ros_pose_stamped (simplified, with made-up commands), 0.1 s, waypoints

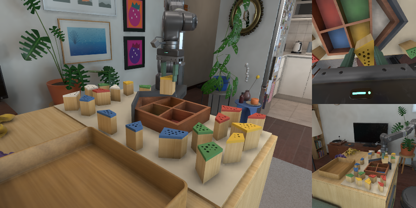R 609 210 174, 0 0 -100, -34 -94 0, 49. Base. Camera 1394 466 354, -87 -35 -35, -38 93 2
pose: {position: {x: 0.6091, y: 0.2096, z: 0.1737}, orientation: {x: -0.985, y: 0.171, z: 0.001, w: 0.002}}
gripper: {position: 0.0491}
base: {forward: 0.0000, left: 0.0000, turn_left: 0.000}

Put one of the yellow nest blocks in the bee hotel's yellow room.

pose: {position: {x: 0.6091, y: 0.2096, z: 0.1437}, orientation: {x: -0.986, y: 0.169, z: 0.001, w: 0.000}}
gripper: {position: 0.0391}
